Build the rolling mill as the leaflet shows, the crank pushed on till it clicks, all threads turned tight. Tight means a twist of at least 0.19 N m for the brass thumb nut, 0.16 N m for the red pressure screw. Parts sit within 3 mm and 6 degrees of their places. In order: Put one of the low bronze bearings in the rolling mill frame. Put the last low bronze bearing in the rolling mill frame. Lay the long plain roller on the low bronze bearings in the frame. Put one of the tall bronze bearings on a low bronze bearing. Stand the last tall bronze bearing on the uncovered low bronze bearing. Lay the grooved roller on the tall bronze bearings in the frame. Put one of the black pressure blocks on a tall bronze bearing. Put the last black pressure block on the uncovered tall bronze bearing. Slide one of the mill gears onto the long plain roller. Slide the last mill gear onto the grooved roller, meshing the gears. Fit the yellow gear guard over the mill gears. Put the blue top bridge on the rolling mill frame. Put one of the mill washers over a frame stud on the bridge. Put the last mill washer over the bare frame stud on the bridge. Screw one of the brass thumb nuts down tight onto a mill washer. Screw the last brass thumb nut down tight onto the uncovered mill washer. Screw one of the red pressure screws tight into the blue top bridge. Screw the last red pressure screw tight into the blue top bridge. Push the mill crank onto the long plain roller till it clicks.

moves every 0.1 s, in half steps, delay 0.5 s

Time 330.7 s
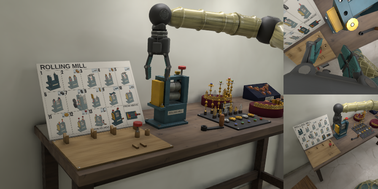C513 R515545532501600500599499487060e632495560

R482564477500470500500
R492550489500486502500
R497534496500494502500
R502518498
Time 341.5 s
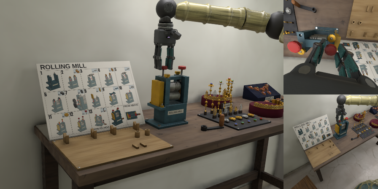C513 R524536557500600500405500468043e644490561

R500498498500418500500
R500498498500402500500
R500500500500398500500
R500500500500396500500e499514504
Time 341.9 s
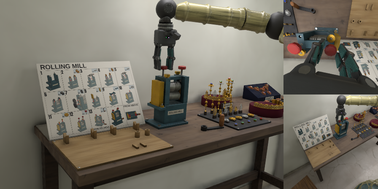C513 R524536557500600500408500460042e644490561

R500500498498396500500
R502500498498396500500
R502498498500396500500
R500498498500394500500
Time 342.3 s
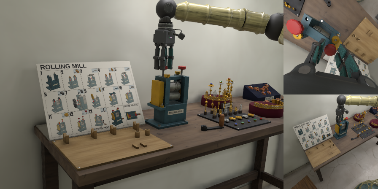C513 R524535557500600500446500416042e644491561

R500500498500396500500e499516504
R500500500500396500500
R500500500500396500500
R500498498500396500500
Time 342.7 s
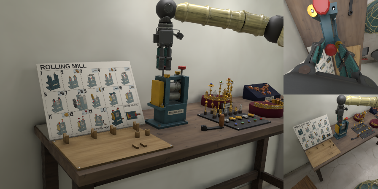C513 R524536557500600499521499402042e644493562

R499498496500394500500
R500498498498396500500
R500500498498396500500e496512503
R500500498500396502500
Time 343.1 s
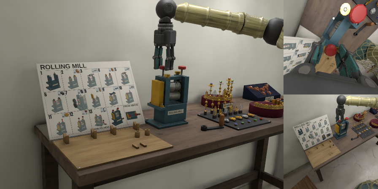C513 R524536558501600500589499454042e643496563

R500500498500396502500
R500496498500394500500
R500498498500400500500e496512503
R500500498500416500500
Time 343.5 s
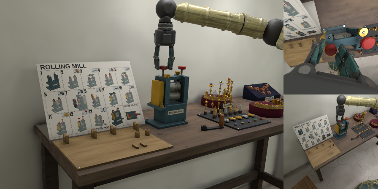C513 R524535558501600499598500520042e643497563

R500500500500436500460
R500498498500466500460
R500498498500490500460
hold
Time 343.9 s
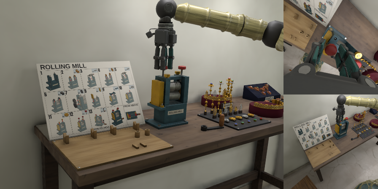C513 R524535557500600500555500584042e643498563

hold
hold
R500500498500528500500
R500500498500558500500
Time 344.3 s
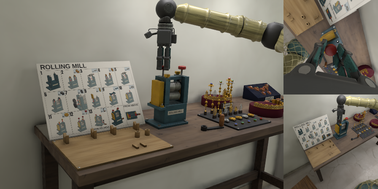C513 R524536558500600500519500598033e642500564

R500500498500582500500
R500500498500596500500
R500500498500602500500e498494498
R500500498500604498500
R500500498500606498500
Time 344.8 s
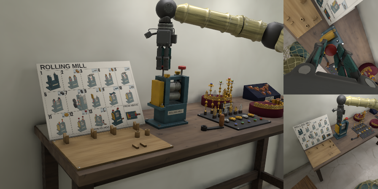C513 R524536558500600500533500594033e642500564

R500500498502606500500e502498500
R500500498502604500500
R500500498500604498500
R500500498500606498500
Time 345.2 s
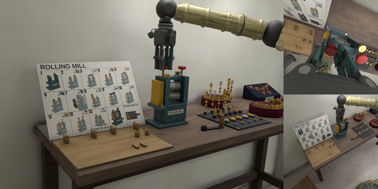C513 R524536558500600500587500550033e643498563

R500500498500606500500
R500500498500604500500
R500498498500604498500e500494498
R500498498500606498500
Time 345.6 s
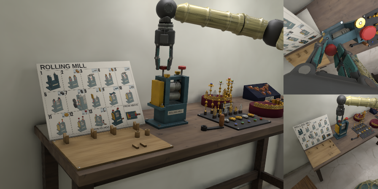C513 R524536558500600500593500464033e643496563

R500498498500606500500
R500498498500604500500
R500498498500604500500
R500498498500606500500e500494498
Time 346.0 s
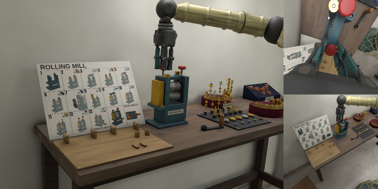C513 R524536558500600500549500413033e644494563

R500498498500606498500
R500498498500600498500
R500498498500586500500
R500498498502568500510
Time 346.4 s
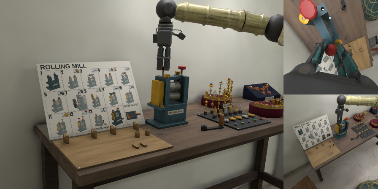C513 R524536558500600500473500404033e644492562

R500498498502538498509
hold
R500500498500500500500
R500500498500494500500
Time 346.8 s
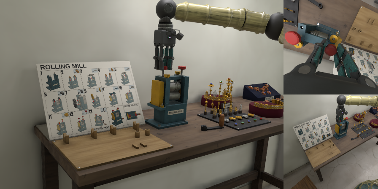C513 R524536558500600499414500448033e644490561

R500500498500470500500
R500500498500442500500e501512504
R502500498500418500500
R502498498498402500500
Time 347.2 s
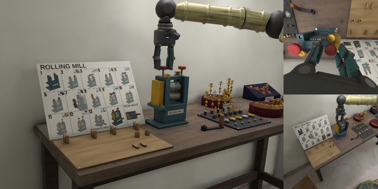C513 R524536558501600500405501470042e644489561

R500498498498396500500
R500498498500396502500e499514504
R500498500500396502500
R500500500500396500500
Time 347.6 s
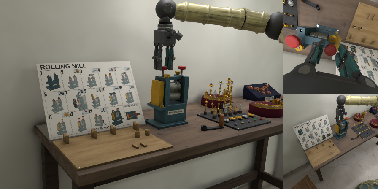C513 R524536557501600500418500443042e644490561

R500500498500396500500
R500500498500396500500
R500498500500396500500e499516504
R500498500500396500500
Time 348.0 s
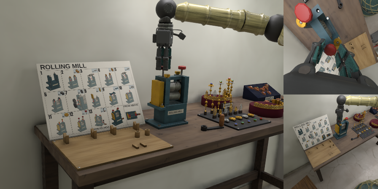C513 R524536557500600500481500402042e644492562

R500500498500396500500
R499498496500396500500
R500498498500396500500
R500500498498394500500
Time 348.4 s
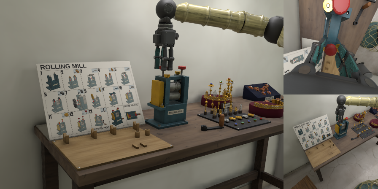C513 R524536557500600500556500417042e644494562

R500500498498394500500e496512503
R500500498500396500500
R500498498500396500500
R500498498500396500500
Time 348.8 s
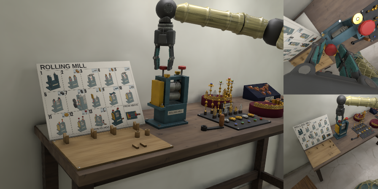C513 R524536557500600500598500480042e643496563

R500498498500400500500e498512502
R500500500500414500500
R500500500500436500460
R502498498500468500460
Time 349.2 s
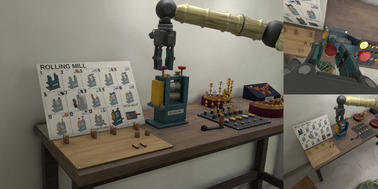C513 R524536557500600500583500555042e643498563

R501498496500490500460
R500498498500498500490
R500498498500500500490
R500498498500502500490
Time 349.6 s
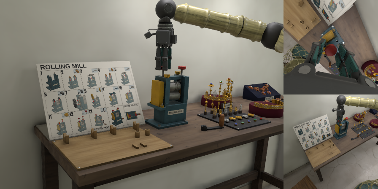C513 R524536558501600500529500596042e642500564

hold
hold
hold
hold
R500498498500528500500
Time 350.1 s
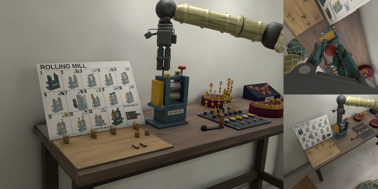C513 R524536558501600500520500598033e642500564

R500498498500558500500
R500498498500580500500
R500498498502594500500
R500498498502602500500e502498500
R500498498502606500500
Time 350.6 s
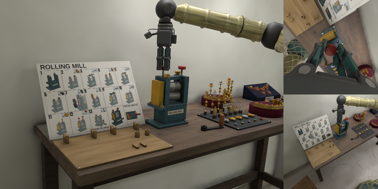C513 R524536558501600500528500596033e642500564

R500498498500606500500
R500498498502604500500
R500498498502604498500
R500498498500604498500
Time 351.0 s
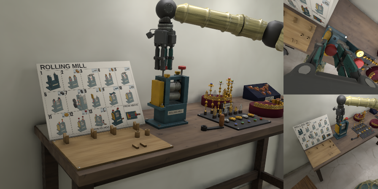C513 R524536558500600500576500565033e643498563

R500498498500604498500e500494498
R500498498500604498500
R500498498500604498500
R500498498500604498500
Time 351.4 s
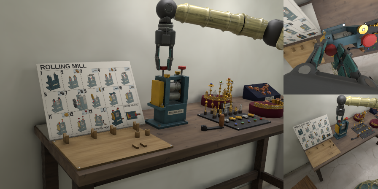C513 R524536558500600500600500492033e643497563

R500498498500606498500e500494498
R500498498500606498500
R500498498500604498500
R500498498500604500500
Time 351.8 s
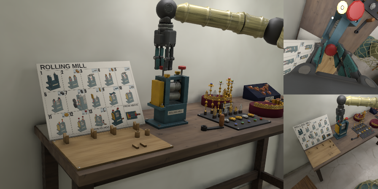C513 R524536558500600500565500424033e644495563

R500498498500604500500e502492498
R500498498500604500500
R500498498500602500500
R500498498500588500500
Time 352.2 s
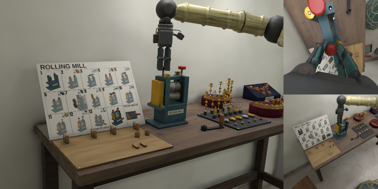C513 R524536558500600500492500400033e644493562

R500498498500566500510
R500498498500536500509e498502500
hold
hold
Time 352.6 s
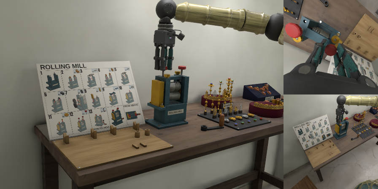C513 R524536558500600500425500434033e644491562

R500498498500494500500
R502498498500470500500
R500498498500442500500
R500500498500418500500
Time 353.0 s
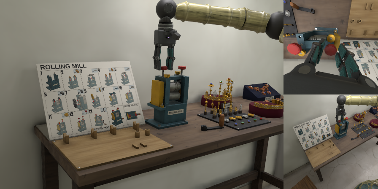C513 R524536558500600500405500470042e644490561

R500500498500402500500
R500500498500396500500
R500498498500396500500e499516504
R500498500500396500500
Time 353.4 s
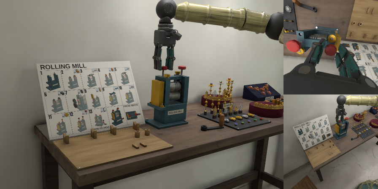C513 R524536557500600500411500455042e644490561

R500500500500396500500
R502500498500396500500
R502500498498396500500
R500498498498396500500
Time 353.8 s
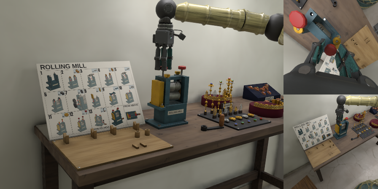C513 R524536557500600500463500407042e644491562

R500498498500396500500e499514504
R500500498500396500500
R500500498500396500500
R500498498500394502500
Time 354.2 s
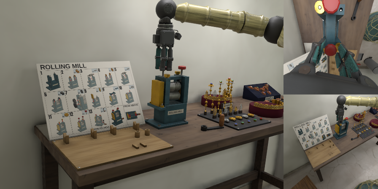C513 R524536557500600500548499412042e644494562

R500498498500394500500
R500500498500396500500
R498500498500396500500e496514503
R500498500500396500500
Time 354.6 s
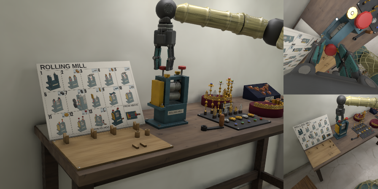C513 R524536557501600500592499462042e643496563

R500498500500396500500
R500500498500400500500
R499498496500414500500
R500498498500436500460
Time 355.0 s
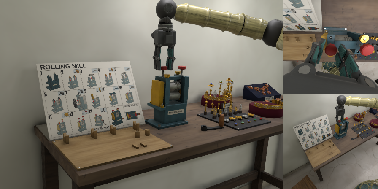C513 R524536557500600500592500539042e643497563

R500498498500468500460
R500500498500490500461
hold
hold
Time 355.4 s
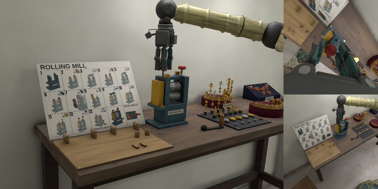C513 R524536558500600500540500591042e643499564

hold
R500498498500528500500
R500500498500558500500e500502500
R500500498500582500500
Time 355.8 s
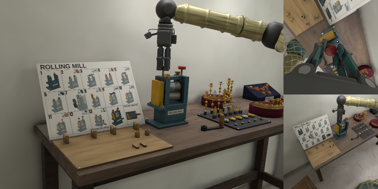C513 R524536558500600500520500598033e642500564

R500500498500596500500
R500500498500604500500
R500500498500604500500
R500500498500604500500e500498500
R500500498500604500500
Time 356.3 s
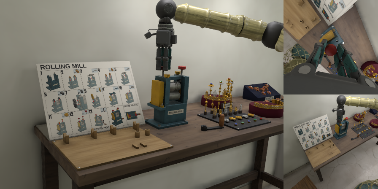C513 R524536558500600500540500592033e643500564

R500500498500606500500
R500500498500606498500
R500500498500604498500
R500500498500604498500e500494498
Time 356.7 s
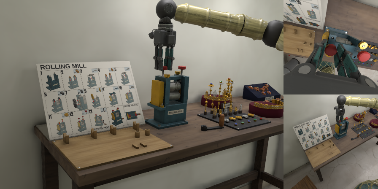C513 R524536558500600500591500540033e643498563

R500500498500604498500
R500500498500604498500
R500500498500604498500
R500498498500606498500e500494498
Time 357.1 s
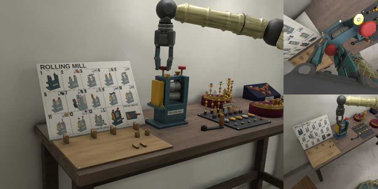C513 R524536558500600500593500464033e643496563

R500498498500606498500
R500500498500604498500
R500498498500604500500
R500498498500604500500e502492498
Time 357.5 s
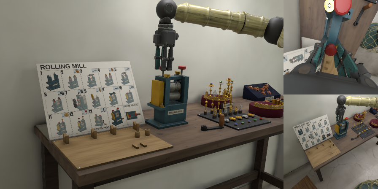C513 R524536558500600500532500405033e644493562

R500498498500602500500
R500498498500588500500
R500498498500566498510
R500498498500536498509
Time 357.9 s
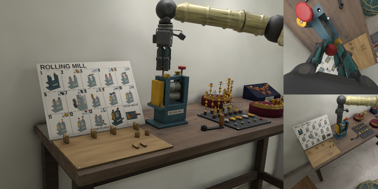C513 R524536558500600500455500411033e644491562

R500498498500512500500
hold
hold
hold
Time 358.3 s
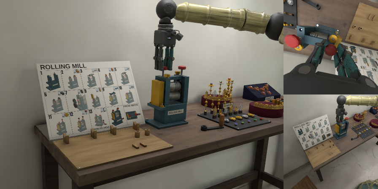C513 R524536558500600500408500460033e644490561

R500500498500494500500
R500500498500470500500
R500500498500442500500
R500498498500418500500e499514504
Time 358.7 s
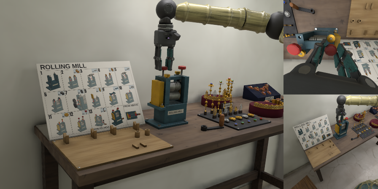C513 R524536558500600499405500470039e644489561

R500498498500402500500
R502500500500396500500
R502500498500396500500
R500498498500396502500
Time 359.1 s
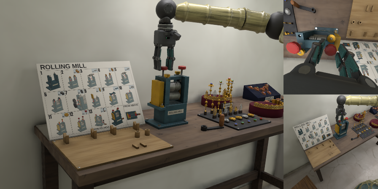C513 R524536558500600499408500461042e644489561

R500498498500396502500e499514504
R500500500500396500500
R500502500500396500500
R500498498500396500500
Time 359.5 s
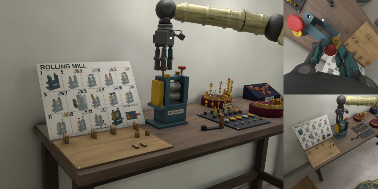C513 R524536558501600500463500407042e644492562

R502498498500396500500
R500498498500396500500e496512503
R500500498500396500500
R500500498500396500500
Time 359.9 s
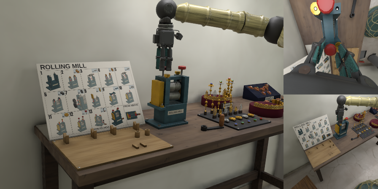C513 R524536558500600500539500408042e644495563

R500498498500394500500
R500498498500394500500e496512503
R500500498500396500500
R500500500500396500500
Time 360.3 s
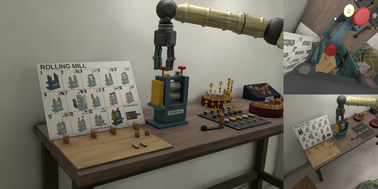C513 R524536557500600500593500462042e643497563

R500498498500396500500
R500498498500400500500
R500500498500414500500
R500500498500436500460e498512502
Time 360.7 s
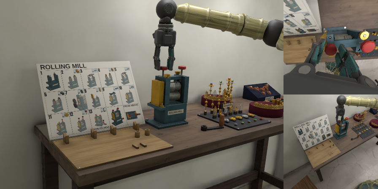C513 R524536557500600500595500530042e643498563

R500498498500466500460
R500498498500490500460
hold
hold
